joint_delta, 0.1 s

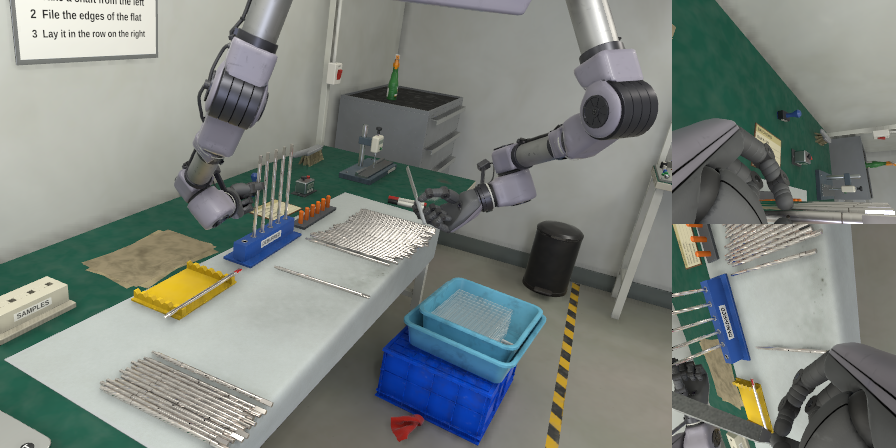R joints -42 9 106 80 -65 48, 121 -80 250, 1 99 16, 35 15 -92, 0, tips 16 34 109, 21 52 110, 5 45 62, -12 43 55, -28 40 51. L joints -8 18 52 143 -52 -19, 371 230 195, 48 -86 17, -80 -34 50, 0, tips 14 -34 108, 21 -54 109, 5 -45 63, -12 -43 56, -28 -41 51. Torso joints 739. Base. Camera -938 417 646, 89 -27 -38, -24 -96 11

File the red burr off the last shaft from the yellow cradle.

R514486528407434606500t503512493i499489493m500500500r500500500l500500500 L505510472513475489505t500505501i500494500m500500501r500500500l500500500 B500500500
